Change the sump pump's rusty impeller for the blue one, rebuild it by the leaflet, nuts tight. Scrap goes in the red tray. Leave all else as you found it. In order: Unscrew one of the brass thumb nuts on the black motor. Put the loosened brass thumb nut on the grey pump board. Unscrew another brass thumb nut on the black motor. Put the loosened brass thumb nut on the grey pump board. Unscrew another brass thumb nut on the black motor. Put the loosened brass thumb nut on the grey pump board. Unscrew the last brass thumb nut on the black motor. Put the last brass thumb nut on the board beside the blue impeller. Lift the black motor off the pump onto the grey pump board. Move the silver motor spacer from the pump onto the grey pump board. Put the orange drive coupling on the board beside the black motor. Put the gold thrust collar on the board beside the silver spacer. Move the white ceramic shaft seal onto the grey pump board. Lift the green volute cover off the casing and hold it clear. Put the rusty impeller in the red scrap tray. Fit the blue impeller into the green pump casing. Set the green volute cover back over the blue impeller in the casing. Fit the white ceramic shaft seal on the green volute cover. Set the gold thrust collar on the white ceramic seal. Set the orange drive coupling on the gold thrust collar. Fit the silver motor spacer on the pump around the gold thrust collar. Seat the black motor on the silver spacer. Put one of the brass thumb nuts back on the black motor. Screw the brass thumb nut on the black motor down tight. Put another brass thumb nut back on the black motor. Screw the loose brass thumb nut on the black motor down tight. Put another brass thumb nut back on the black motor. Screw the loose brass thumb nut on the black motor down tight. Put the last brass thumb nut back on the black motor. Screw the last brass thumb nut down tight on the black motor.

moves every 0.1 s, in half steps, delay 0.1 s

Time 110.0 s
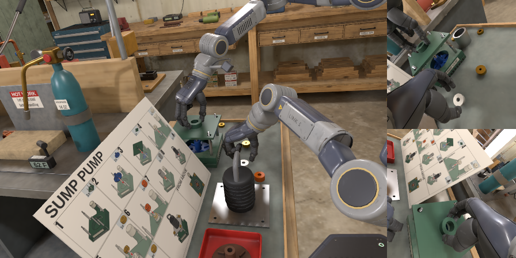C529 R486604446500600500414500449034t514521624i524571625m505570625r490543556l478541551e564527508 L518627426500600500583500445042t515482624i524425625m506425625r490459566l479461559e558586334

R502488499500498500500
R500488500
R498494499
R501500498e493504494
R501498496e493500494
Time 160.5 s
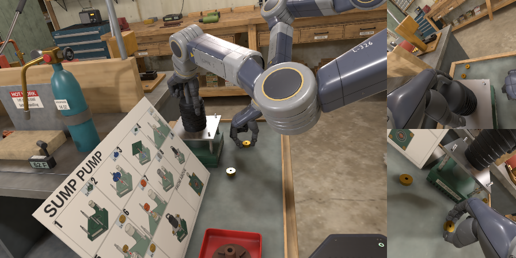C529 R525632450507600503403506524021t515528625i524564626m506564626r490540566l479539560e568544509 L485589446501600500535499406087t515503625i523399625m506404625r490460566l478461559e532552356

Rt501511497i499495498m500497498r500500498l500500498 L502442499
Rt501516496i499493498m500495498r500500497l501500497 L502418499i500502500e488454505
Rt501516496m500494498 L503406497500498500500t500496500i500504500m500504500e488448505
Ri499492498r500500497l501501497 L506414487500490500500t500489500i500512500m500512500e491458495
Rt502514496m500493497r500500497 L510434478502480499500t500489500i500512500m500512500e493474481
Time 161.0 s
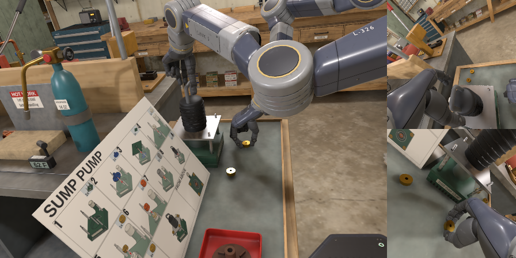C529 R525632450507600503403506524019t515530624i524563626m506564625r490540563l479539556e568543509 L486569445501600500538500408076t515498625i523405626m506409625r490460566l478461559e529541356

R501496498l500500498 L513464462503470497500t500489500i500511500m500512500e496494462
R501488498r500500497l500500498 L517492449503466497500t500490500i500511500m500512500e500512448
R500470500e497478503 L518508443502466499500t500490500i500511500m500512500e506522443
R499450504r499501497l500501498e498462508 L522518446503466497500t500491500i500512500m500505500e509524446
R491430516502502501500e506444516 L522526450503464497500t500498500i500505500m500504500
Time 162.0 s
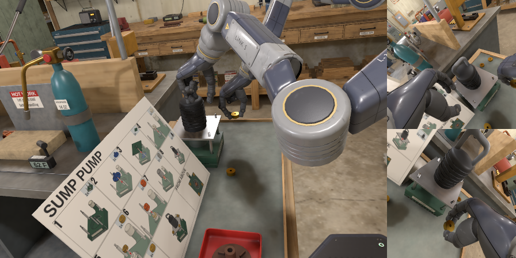C529 R517606459507600504404506526019t515529624i524563626m507564625r490542556l478542551e573524515 L495576424503600507585501447031t515477624i523430625m506430625r490460565l479461559e533551334

R418456525e480468482 L519554483503466497500r500500501l500500501
R407472513501502498500e466490474 L518554487502466499500i500499500
R401486505501502498500e455508467 L522564488502472499500
R399492503502502501500e451516461 L525572486502482499500
R402494501502504501500e449518454 L528584483500490500500
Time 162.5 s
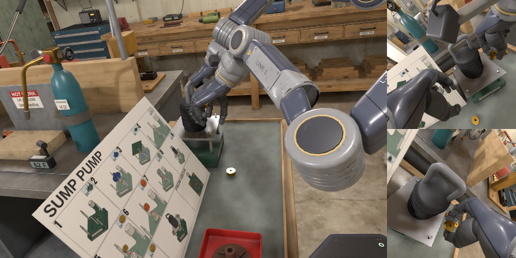C529 R493597464510599504404508528019t515529624i524563626m507564625r490542556l478542551e567517510 L500593420502599510596500474033t515477625i524429625m506429625r490460566l479461560e538562333

R402494499e446524447 L532592482
R403496489502502501500e443524436 L532594482
R412498473502502499500 L528592483
R435500442 L518586488
R462502414502504501500 L510572493e524524494
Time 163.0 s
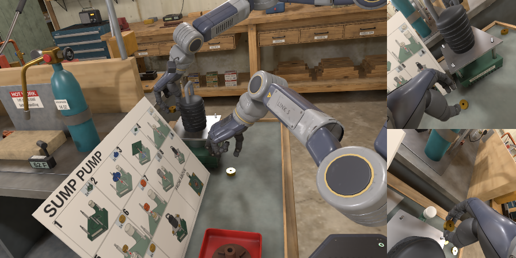C529 R467596460512599504405510531019t515530624i524563626m507564625r490542556l478542551e552523494 L507618416502599510597501476034t515477625i523429625m506429625r490460566l479461560e549575327

R486504404502504501500 L507540496
R501506407e470508431
R521508427500502500500e483498456
R535508450500502500500 L502498501
R527506477
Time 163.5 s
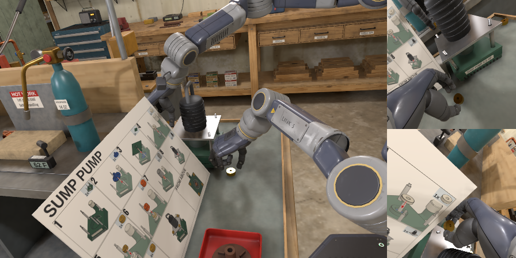C529 R467599436512599505406510533019t515529624i524563626m507564625r490542556l478542551e544525476 L508626415502599510597501476034t515477625i523429625m506429625r490460566l479461560e552579326

R512500493
hold
hold
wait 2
L502498501
L501498502
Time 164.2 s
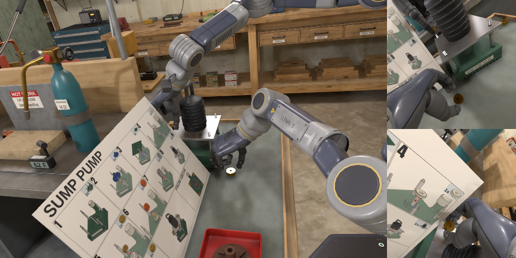C529 R468599435512599505406510533019t515529624i524563626m507564625r490542556l478542551e544525476 L508626415502599510597501476034t515477625i523429625m506429625r490460566l479461560e552579326

Rt503514496r500501500
L502500501
hold
hold
R504504501
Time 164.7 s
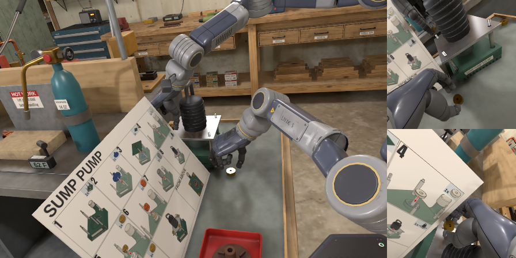C529 R468599435512599505406510533019t517529624i524563626m507563625r490543556l478542551e544525476 L508626415502599510597501476034t515477625i523429625m506429625r490460566l479461560e552579327

R504510501
R504512501
R504512499
R502512499
R502510499t500511497i499493498m499496498
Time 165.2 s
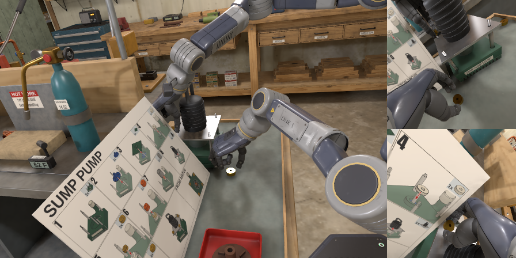C529 R468602436512599505406510533019t517529624i524563626m507563625r490543556l478542551e544526476 L508626415502599510597501476034t515477625i523429625m506429625r490460566l479461560e552579327

R502506499t500504499i500498499m500498499
R502504499t500499500i500501500m500501500
Rt501498500i500502500m501502500
Rt501497500i500504500m500503500
Rt501496500i500505500m500504500
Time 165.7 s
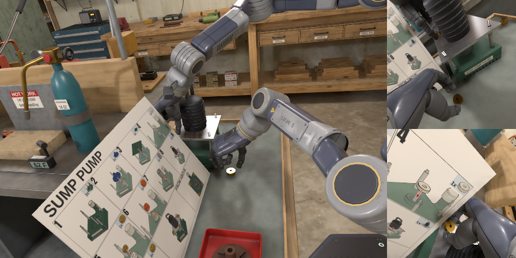C529 R468604436512599505406510533023t516527624i524565626m507566625r490543556l478542551e544528476 L508626415502599510597501476034t515477625i523429625m506429625r490460566l479461560e552579327

R504498501499500498500t500496500i500506500m500506500r500499502l500499501
R503498513492496492500t499497500i499504500m500504500r500498506l501498505
R501498525483492487500r500500505
R502496530478490483500r500499503l500499503
R499498527480490484500t499500500r500500502l500500502
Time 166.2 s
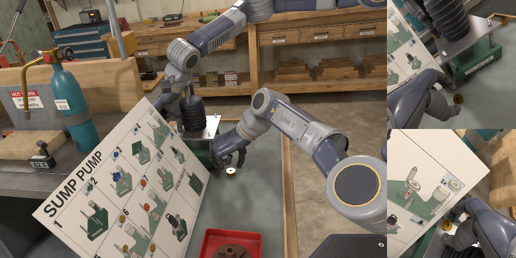C529 R468604438520598497406520528034t516523624i524572626m507571625r490541562l479540556e545529479 L508626415502599510597501476034t515477625i523429625m506429625r490460566l479461560e552579327

R483502524488494490500r500500502
R470508512r500500502l500500502
R469506468r500500502l500500502
R483500427e479502428
R525486420r500500502e493486475
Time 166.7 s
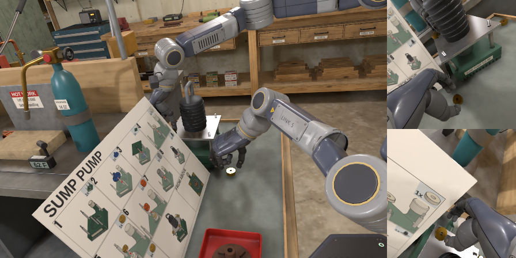C529 R463605438527596491407528523037t500520623i523572626m507571625r490541565l478539559e543533472 L508626416502599510597501476034t515477625i523429625m506429625r490460566l479461560e552579327

R562476434t517503501r500499501e507470527
R558480502t517507501
R531494565t503502500
R486512579t499500500m498493499
R451524555i499498499m497489498
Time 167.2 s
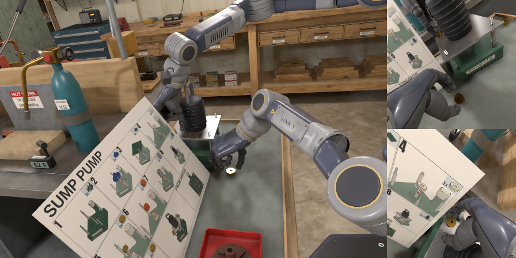C529 R470602437525596491406527522037t517523624i525575626m507576626r490540566l478539559e546529482 L508626414502599511597501477034t515477625i523429625m506429625r490460566l479461560e553578326

R449516490i500497500m499497500
R473502432t499500500i500499500
R523486417m501501500e489488472
R563476433t516505501e505468526
R559480504t515507501m500501500e519476559
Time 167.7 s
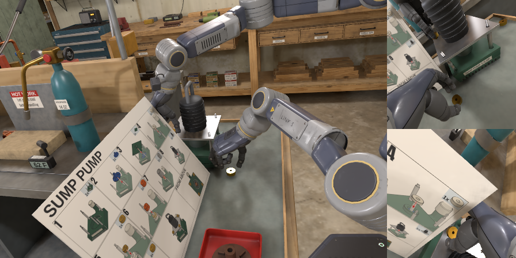C529 R467603431526596490406528522036t510520624i524571626m506571625r490540566l478539559e543533473 L508626416502599510597500476034t515477625i523429625m506429625r490460566l479461560e552579327

R531494567t503502500e525492565
R485512583t499500500m498494499e512510524
R451522557t497499500m498488498
R449516488m500497500
R476504431
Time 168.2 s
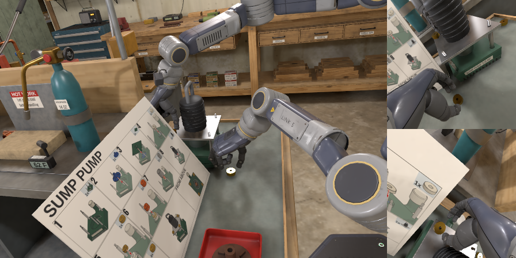C529 R464605442526596490407528523033t515523624i524571626m506570625r490540566l478539559e545532480 L508626416502599510597501476034t515477625i523429625m506429625r490460566l479461560e552578327

R523486419m500501500
R563476433t516504501e508472529
R558480502t515507500e516472554
R533494568t503502500e525486565
R485512583t499500500
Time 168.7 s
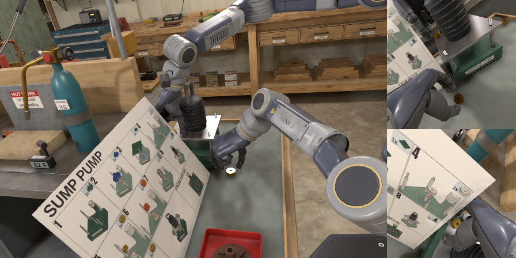C529 R471601432525596490406527521038t517523624i524571626m509580627r490540566l478539559e544529478 L508626414502599511597501477034t515477625i523429625m506429625r490460566l479461560e552579327

R451524557m498489498
R449516488m500497499
R474502430m500499500
R523486417m500501500e491484473
R563476433t516504502
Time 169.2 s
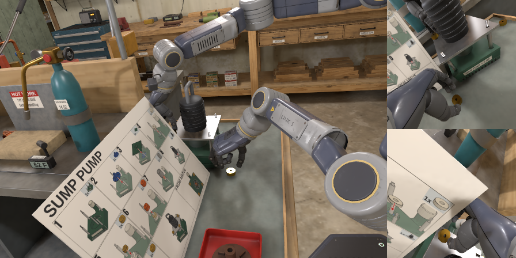C529 R465604434527596490407528523039t503517623i524571626m506570625r490540566l478539559e543532473 L508626416502599510597501476034t515477625i523429625m506429625r490460566l479461560e552578327

R560480502t516507501
R531494565t503502500
R483512581t499500500m498493499
R451522555t497499500m498489499
R451514488m500497500
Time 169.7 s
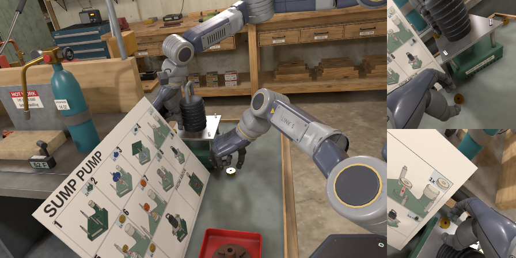C529 R467604441526596490407527523034t516523625i524572626m506572625r490540566l478539559e546531482 L508626415502599510597501477034t515477625i523429625m506429625r490460566l479461560e552578326

R474502430t499500500m500501500e475506418
R523486417m500501500e488484470
R563476433t516504501e508470529
R559480504t515507500e519474559
R533494566t503502500
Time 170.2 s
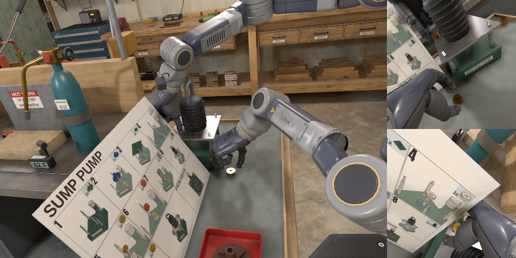C529 R470602430526596491406527522036t515522624i524571626m507575626r490540566l478539559e543530475 L508626415502599510597501476034t515477625i523429625m506429625r490460566l479461560e552579327

R486512579t499500500
R451524555m498489497
R449516488m500497499
R474502430m500500501
R522486417m500501501e492482471
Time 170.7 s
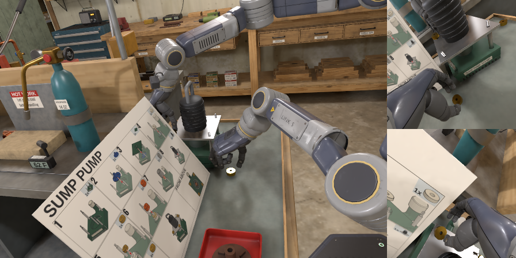C529 R463605440527596491407528523036t506520624i524571626m506570625r490540566l478539559e544533476 L508626416502599510597501476034t515477625i523429625m506429625r490460566l479461560e552579327

R563476433t516504501m500501500
R560480502t516507501
R534494564t503502500
R484510579t499500500m499492498
R449522554t497499500m498489498
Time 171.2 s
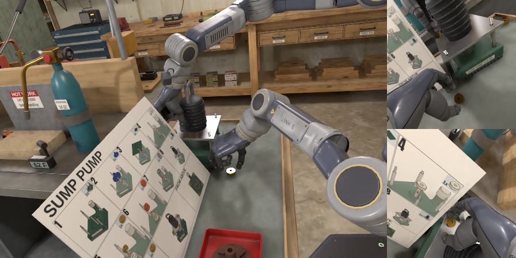C529 R469603439526596491406527522035t517523624i524573626m507573625r490540566l478539559e546530482 L508626415502599510597501477034t515477625i523429625m506429625r490460566l479461560e553578326

R449516488m499497500
R476504431t499500500m500500501e477504421
R523486419m500501500
R562474434t516504502
R558480502t516507501
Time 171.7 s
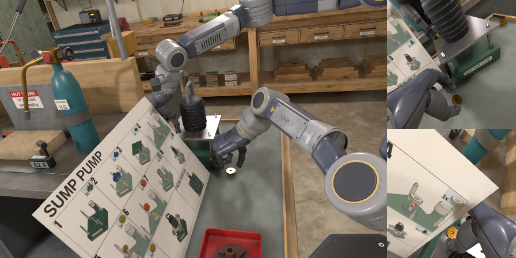C529 R469603430526596491406528522035t513521625i524571626m506571625r490540566l478539559e543530475 L508626416502599510597501476034t515477625i523429625m506429625r490460566l479461560e552578327

R539494561t503502500
R524500563t499500500m499493499e518492545
R518502532m498488498
Ri497490499m500494499
Ri498488499m500499500
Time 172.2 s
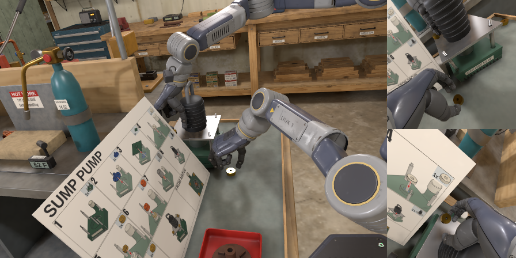C529 R472602439525596490406527523037t516523625i525580626m506570625r490540566l478539559e547528485 L508626415502599510597501476034t515477625i523429625m506429625r490460566l479461560e552578327

Ri498486498m500501500
Rt498499500i498485498
Rt498499499i498484497m500501500
Ri499483497
R511500497i499483497
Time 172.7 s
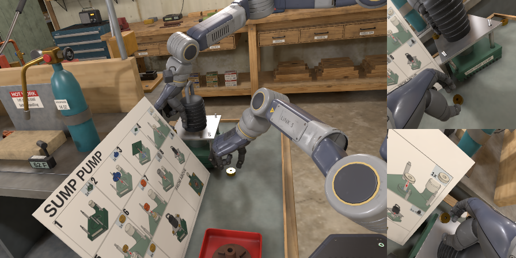C529 R472602439525596491407527524036t516523624i523577626m506571625r490540566l478539559e547528484 L508626415502599510597500476034t515477625i523429625m506429625r490460566l479461560e552578327

R504502499i499483497
R471512513t497499500i499482497
R444520515
R449514475t500500501i500496499
R478502431i501509502
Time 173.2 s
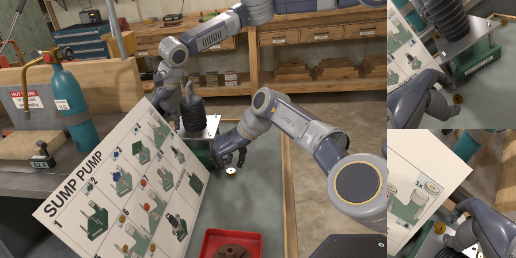C529 R464605441526596490407528523029t513521624i522559623m506571625r490540566l478539559e545532479 L508626415502599510597501476034t515477625i523429625m506429625r490460566l479461560e553578327

R526486422t507503500i501511502e495488482
R563478439t518506501i501509501e508470531
R558484508t517507501i500504501e522476562
R530496564t503501500e526490563
R483512574t499499500m499491498e508516517
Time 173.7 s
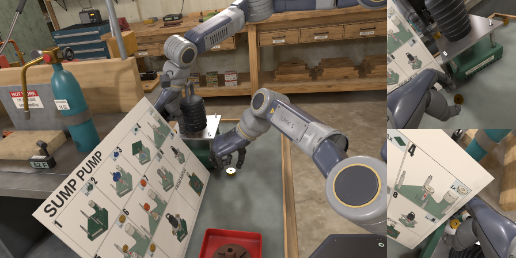C529 R471602434525596490406526522037t518524624i525572626m507580627r490540566l478539559e546528482 L508626414502599511597501477034t515477625i523429625m506429625r490460566l479461560e552578326

R447522554t497499500m499488498e488532461
R451516484m500497499e476526425
R478502429m500501500e480512426
R527484418e493490479
R564476437t517504502e506472529
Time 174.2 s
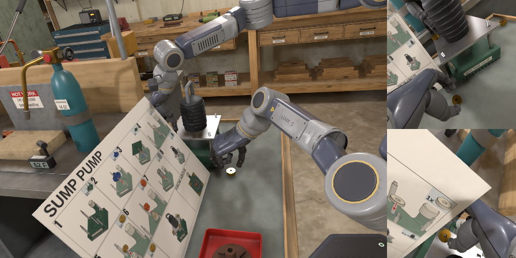C529 R465604434527596491407528523037t501519623i523571626m506571625r490540566l478539559e543532473 L508626416502599510597500476034t515477625i523429625m506429625r490460566l479461560e552579327

R557482504t518505501e519472557
R534496564t503502500
R502506567t499500500m498491499
R483512545504500499500m498487498
R488508511510492507500i498495499m499494499
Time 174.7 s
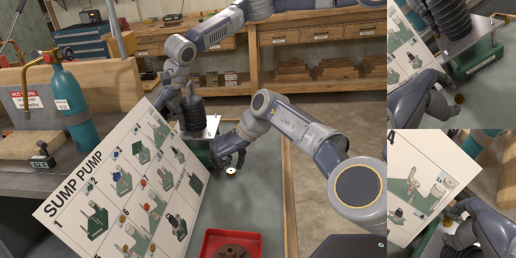C529 R469604440525596491406527522034t516523625i524572626m506571625r490540566l478539559e546530482 L508626415502599510597501477034t515477625i523429625m506429625r490460566l479461560e552578326

R497500481518482516500t499500500i500499500m500499500
R502498470524478519500m500502501
R504498472522480519500t499505500i500495500m500496500
R506500479514488510500t500506500i500494500m500495500
Rt500506500i500494500m500495500
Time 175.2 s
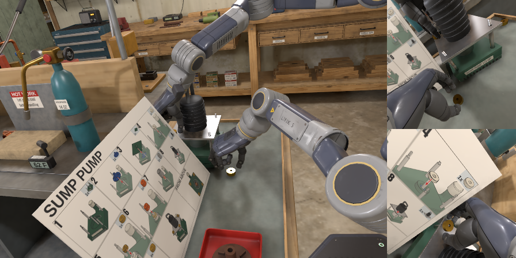C529 R469604435512599511401511509026t515526625i523567626m506567625r490540566l478539559e545527479 L508626415502599510597501476034t515477625i523429625m506429625r490460566l479461560e552578327

Rt500505500i500494500m501500500
Rt500505500i500496500
Rt500506498i499495498m500495498
Rt501517494i499491496m499490496r500501498l501500498
Rt502524491i498486495m499487495r500500497
R502498499500504500500r500500497l501500497
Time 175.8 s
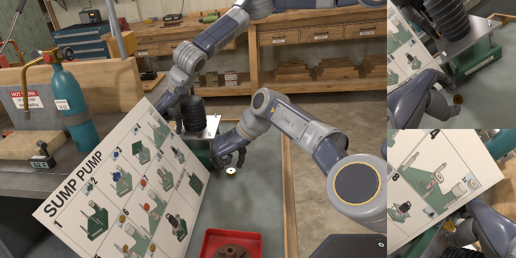C529 R468604435512599511401511510020t515530624i524565626m506565625r490540565l479539559e545527479 L508626415502599510597501476034t515477625i523429625m506429625r490460566l479461560e552578327

R502498499500518500500t503526490i498484495m499488495r500500497e494496484
R502498501500532500500t503527489r500500497l500500498
R502498501500536500500r500500497l500500498
R502498501500538500500m500487495r500500497l500500498
R503496503500538500500
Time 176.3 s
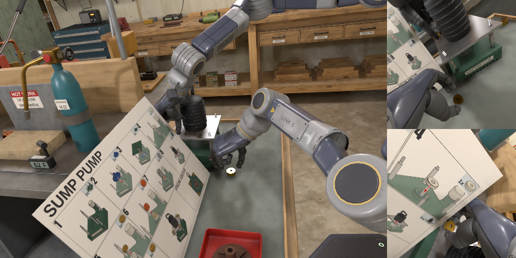C529 R468604435513599508406510532018t512531624i525563625m505565625r491540560l479540554e543527473 L508626415502599510597501476034t515477625i523429625m506429625r490460566l479461560e552578327

R503496503501538498500t508527490r500501498l500501498e488500461
R503498503501538498500
R504496501502530501500t507519494i497492497m500490496
R504496501500504500500t502506498i499498499m500497499r500499500l500499501
R504498501501476498500t501499500i500501500m499500500r500499501
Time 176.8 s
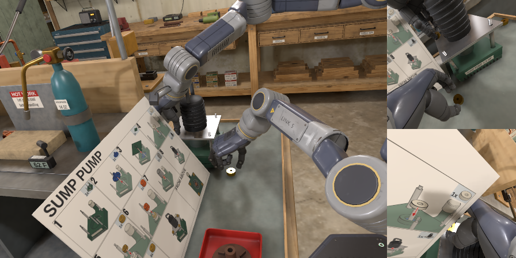C529 R468604435515599504419510558018t510531624i525562625m507566625r491541558l479541552e541527466 L508626415502599510597500476034t515477625i523429625m506429625r490460566l479461560e552579327

R504498501501464498500t501498500i500502500m499502500
R504498501500462500500t501497500i500503500m500503500
R504498501500462500500i500503500
R504498499500462500500m500501500e508496529
R502498499500462500500m500499500
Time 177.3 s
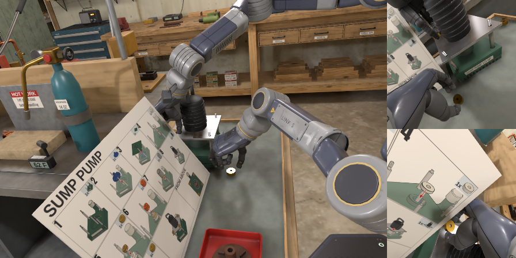C529 R469604436514599509406510533025t510527624i525566625m506569625r491540559l478539553e543527474 L508626415502599510597501476034t515477625i523429625m506429625r490460566l479461560e552579327

R502498499500466500500t505504501i498495500m500495500r499500507l500500506
R502498499498480499500
Rt503504500i499498500m500495500
Rt501506498i499497499m500497499
Rt502517495i499492498m500493497r500501498l501500498
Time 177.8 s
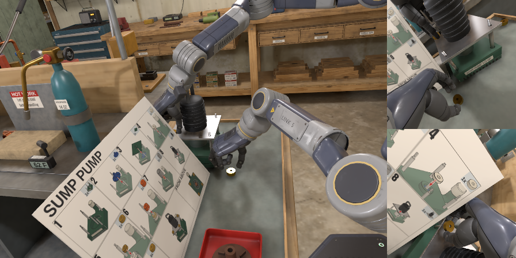C529 R468604436512599511401511510022t514528625i524565626m506566626r490540565l478539559e545527479 L508626415502599510597501476034t515477625i523429625m506429625r490460566l479461560e552578327

R504500499t503527490i498487495m500488494r500500497
R502500499499504502500t503528489i498486495m499487494r500500497l501501497
R502498499500516500500i498485495m499487494r500500497
R502498501500530500500i498486496r500500497l501500498e489498472
R502498501500538500500r500500497l500500498
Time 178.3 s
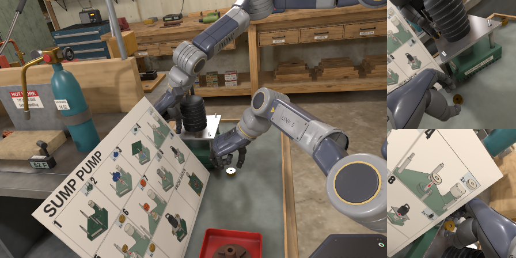C529 R469604435512599510402511518018t513531624i525563625m505565625r490540561l479540556e544527478 L508626415502599510597501476034t515477625i523429625m506429625r490460566l479461560e552578327

R502498501502538501500m500487495l500500498
R502498501502538501500r500501497l500500498
R503498503500538500500
R503498503501538498500t509527490m500486494r500501498l500501498e491504460
R503498503501534498500
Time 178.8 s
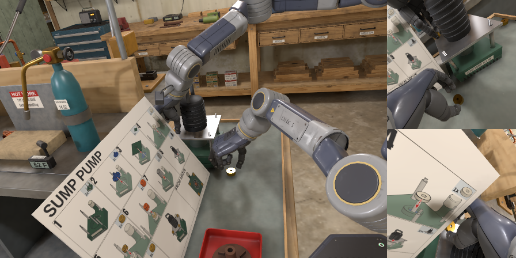C529 R468604435515599505415510552017t508531623i525561625m506565625r490541558l478540553e542527470 L508626415502599510597501476034t515477625i523429625m506429625r490460566l479461560e553578327

R506498502501520498500t512526490i497489496r500501499
R506498502t514526490m499485494l500501499
R505498504500502500500
Rt515527490r500502499
hold
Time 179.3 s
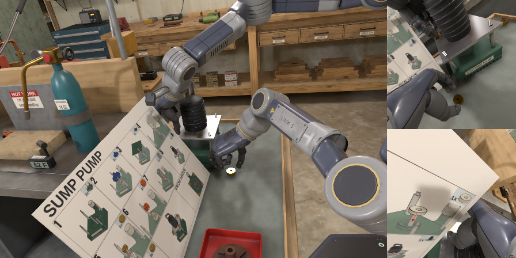C529 R468604435515599503422510562016t507532623i525560625m507566625r490542556l478542551e541528465 L508626415502599510597501476034t515477625i523429625m506429625r490460566l479461560e552579327

Rt511519494i497492497m498489496r500501500
R505496504t503506499i499498499m499497499r500499500
Rt500499500i500501500m500501500
R505498504t500498500i500502500m501502500r500499500
Rt500497500i500503500m501503500
Rt500495500i500504500m500504500r500499501l500500501
R501494502t504493501i499507500m500505500r500500503l500499501
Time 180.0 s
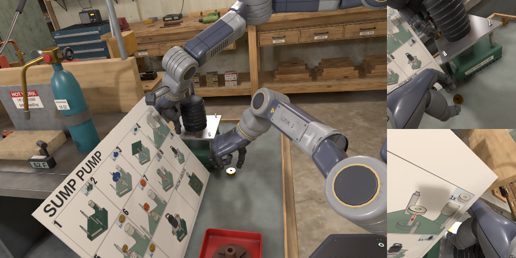C529 R468604435515599503422510562024t507528623i526565625m508570625r490542556l478542551e541528465 L508626415502599510597501476034t515477625i523429625m506429625r490460566l479461560e552579327

R498468506500498500500t506495501i499507500m499502500r500499504l501498505
R490448514498494501500t506497501i498504500m499499500r500499507l501499503
R476464541496490505500t504499500i499501500l501499505
R470490568494486507500r500500504l500499504e513498549
R490500593493484509500i500499500l500499504e523492579
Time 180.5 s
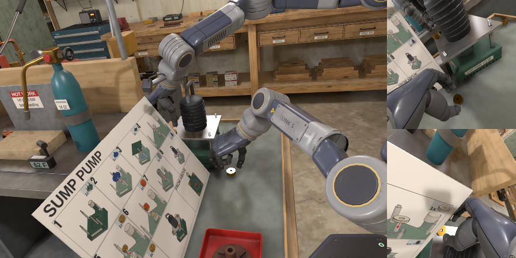C529 R464597442513599502419509558034t514522624i524572625m506571625r491540564l479540557e543524473 L508626415502599510597501476034t515477625i523429625m506429625r490460566l479461560e552579327

R515500602493484509500t501500500r500500502l500500502
R531504602493484509500
R537514596493484509500e556504597
R542532587494484507500e558510583
R545548581494486507500e558520573
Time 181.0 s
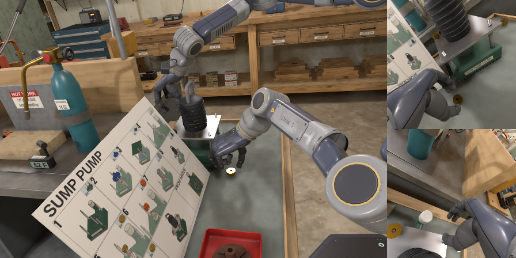C529 R469599469505600498410506544034t515522624i524571625m506571625r491541566l479539559e557523500 L508626416502599510597501476034t515477625i523429625m506429625r490460566l479461560e552579327

R546554580494486507500e562530567
R545554577494484507500e563532557
R545558575494484507500e561536548
R543560568493486509500e556540539
R533566547496488507500e538546521
